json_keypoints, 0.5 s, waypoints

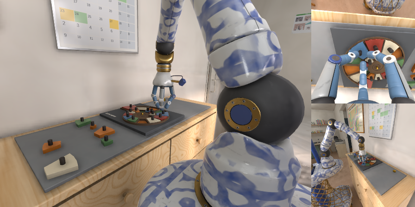R 433 -238 74, 2 0 -100, 45 89 1, 23, tips 0 -20 147, 16 9 147, -16 10 147. Base. Camera 25 283 266, 63 -73 -27, -76 -65 2
{"arm": {"points": [430.5, -237.6, 193.6, 423.3, -257.0, 73.5, 442.2, -219.0, 73.7], "thumb": [0.0, -19.8, 146.6], "index": [16.4, 9.4, 146.6], "middle": [-16.5, 9.7, 146.7]}, "base": [0.0, 0.0, 0.000]}

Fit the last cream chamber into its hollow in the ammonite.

{"arm": {"points": [418.7, -55.5, 200.8, 409.9, -74.7, 80.7, 430.1, -36.8, 80.9], "thumb": [0.0, -20.4, 146.6], "index": [16.5, 9.4, 146.5], "middle": [-16.7, 9.6, 146.7]}, "base": [0.0, -0.1, 0.000]}
